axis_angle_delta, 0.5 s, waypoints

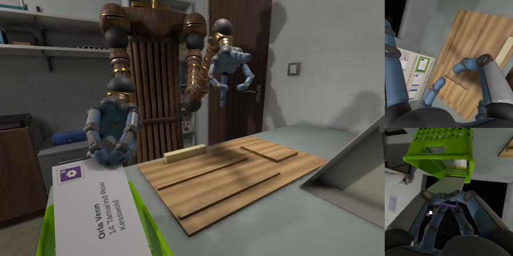R 931 -307 174, 88 -16 -45, 40 76 52, 6, tips 0 -13 177, 11 -3 176, -1 12 177, -12 2 177. L 740 108 285, 56 -15 -81, -26 -97 0, 32, tips 0 26 163, 146 0 158, 0 -26 163, -146 0 157. Base. Camera 1309 -275 330, -90 35 -26, 37 93 -2

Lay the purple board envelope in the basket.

right position: 1.8 0.2 -3.0; rotation: -0.19 0.98 -0.06 4.6; gripper: 0.0; thumb: -0.7 3.1 -2.5; index: -3.1 2.3 -2.7; middle: 1.1 -4.2 -3.8; ring: 3.9 -2.1 -3.4
left position: -0.2 0.3 -0.2; rotation: 0.39 0.85 0.36 0.4; gripper: 3.2; thumb: 0.0 0.0 0.0; index: -0.1 0.0 0.0; middle: 0.0 0.0 0.0; ring: 0.1 0.0 0.1
base: 0.0 0.0 0.0
